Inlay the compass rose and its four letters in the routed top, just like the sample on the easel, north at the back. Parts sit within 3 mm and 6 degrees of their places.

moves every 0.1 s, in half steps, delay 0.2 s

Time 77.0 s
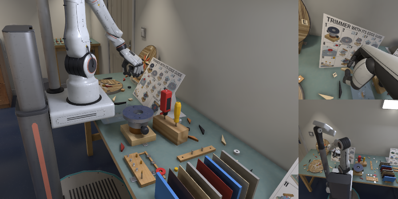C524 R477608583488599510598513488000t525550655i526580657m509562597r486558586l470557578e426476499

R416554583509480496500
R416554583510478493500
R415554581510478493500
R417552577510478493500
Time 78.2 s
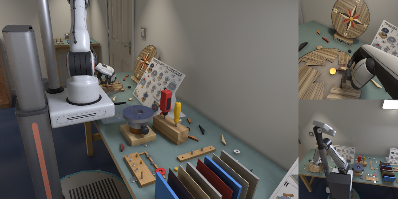C524 R431638627501598521596493528000t523551655i526580657m509562597r486558586l470557578e414492546

R498500501502498499500
hold
hold
hold
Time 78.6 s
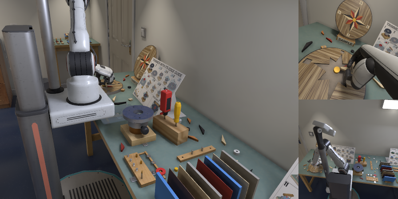C524 R428640629502597523595491530000t523551655i526580657m509562597r486558586l470557578e412493548

hold
R502500496
R504500495
hold
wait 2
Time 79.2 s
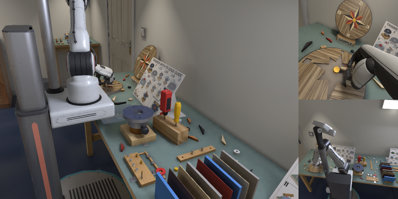C524 R429640629502597523595491531000t523551655i526580657m509562597r486558586l470557578e412493548

R500500497497500500500
R502502496493500500500
R501502494489500498500
R501502494486500498500
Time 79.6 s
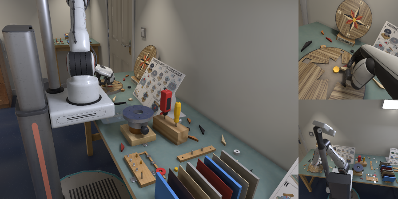C524 R429640629502598521595491531000t523551655i526579657m509562597r486558586l470557578e412493548

R501502494489500498500
R502504496
R502506499498500501500t501503499
R501504502
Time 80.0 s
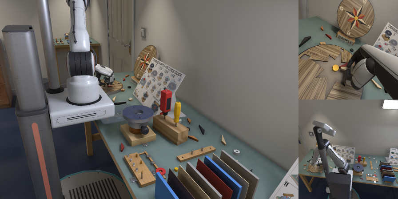C524 R429641627503599513595493531000t523551655i526580657m509562597r486558586l470557578e412494549

R502502503
R501504502
R502506499
R500506497
